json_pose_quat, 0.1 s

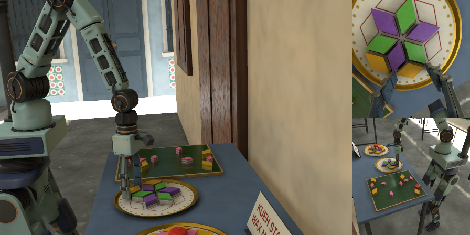R 374 -186 35, -1 0 -100, -36 -93 1, 73. Base. Camera 489 -1303 524, 3 97 -24, 100 -5 -5
{"arm": {"position": [0.374, -0.186, 0.035], "rotation": [0.002, 0.983, -0.182, -0.002], "gripper": 0.073}, "base": [0.000, 0.000, 0.000]}

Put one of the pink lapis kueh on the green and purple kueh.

{"arm": {"position": [0.374, -0.186, 0.047], "rotation": [0.003, 0.983, -0.183, -0.002]}}
